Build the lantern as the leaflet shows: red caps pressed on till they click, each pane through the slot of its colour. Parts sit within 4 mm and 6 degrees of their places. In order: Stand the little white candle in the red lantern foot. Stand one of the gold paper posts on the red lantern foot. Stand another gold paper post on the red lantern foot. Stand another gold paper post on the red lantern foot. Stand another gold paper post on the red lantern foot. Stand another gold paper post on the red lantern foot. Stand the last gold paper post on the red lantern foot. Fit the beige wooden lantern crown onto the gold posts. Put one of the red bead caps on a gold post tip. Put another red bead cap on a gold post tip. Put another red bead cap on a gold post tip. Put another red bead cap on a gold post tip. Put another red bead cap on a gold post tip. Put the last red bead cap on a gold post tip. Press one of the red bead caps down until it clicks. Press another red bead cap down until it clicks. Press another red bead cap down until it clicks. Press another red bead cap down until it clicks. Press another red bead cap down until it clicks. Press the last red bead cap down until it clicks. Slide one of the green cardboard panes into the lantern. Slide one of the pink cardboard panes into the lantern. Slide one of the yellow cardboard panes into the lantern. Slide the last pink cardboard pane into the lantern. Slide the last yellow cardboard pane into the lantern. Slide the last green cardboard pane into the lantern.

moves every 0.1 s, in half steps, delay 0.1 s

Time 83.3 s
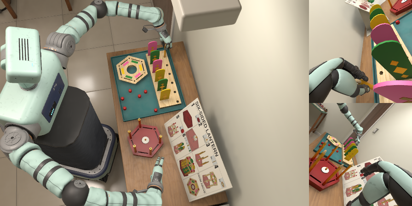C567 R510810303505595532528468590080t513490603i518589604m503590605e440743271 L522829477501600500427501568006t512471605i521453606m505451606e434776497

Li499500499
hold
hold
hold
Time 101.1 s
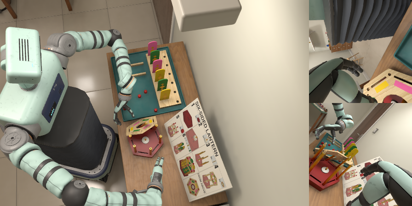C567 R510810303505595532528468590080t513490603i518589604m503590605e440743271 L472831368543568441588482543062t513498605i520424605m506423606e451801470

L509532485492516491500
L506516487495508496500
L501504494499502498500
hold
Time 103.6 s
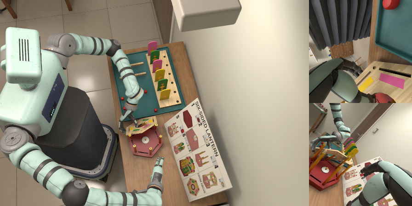C567 R510811303505595532528468590080t513490603i518589604m503590605e440743271 L476843360538561431592480533049t513493605i520432605m506431605e450809461

L497484499
L497480499
L496478500
L491480501497500499500
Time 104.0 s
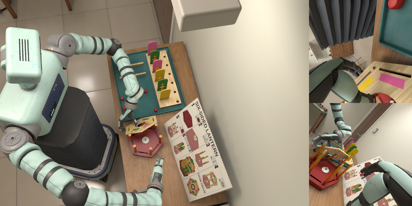C567 R510811303505595532528468590080t513490603i518589604m503590605e440743271 L476840360538562431592480533049t513493605i520432605m506431605e451807461

L487484501
L485486503500500500500
L483486504
L483488504
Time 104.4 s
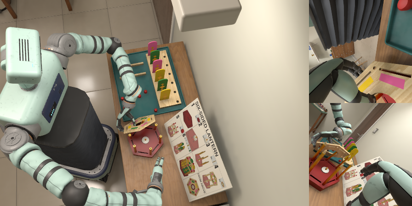C567 R510810303505595532528468590080t513490603i518589604m503590605e440743271 L474837360538561430592480533049t513493605i520432605m506431605e451806463

L483488504
L485490503
L489492502
L494494502
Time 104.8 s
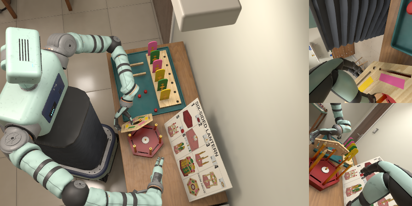C567 R510811303505595532528468590080t513490603i518589604m503590605e440743271 L471835361538561430592480533049t513493605i520432605m506431605e451806464

hold
hold
Lt499482498i500510499
L498496501
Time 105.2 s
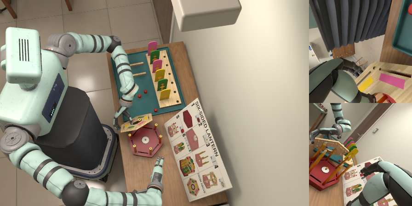C567 R510811303505595532528468590080t513490603i518589604m503590605e440743271 L471835361538561430592480533049t513493605i520432605m506431605e450806465

L501488502
L504480502
L509474503
L512470504
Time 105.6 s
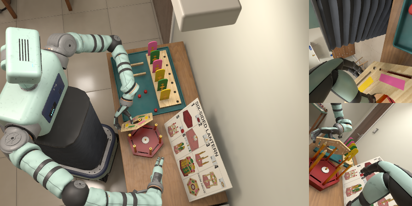C567 R510811303505595532528468590080t513490603i518589604m503590605e440743271 L471832361538561430592480533049t513493605i521432605m506431605e451805465

L508466502503500501500
L502460499506500501500
L499456498514498507500
L499454498522496512500
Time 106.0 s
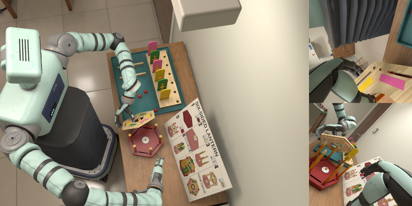C567 R510811303505595532528468590080t513490603i518589604m503590605e440743271 L473825362537564433593480532049t513493605i521432605m506431605e456800465

L498456497529494515500
L500462496532494517500
L501464497534496519500
L499464498532496520500
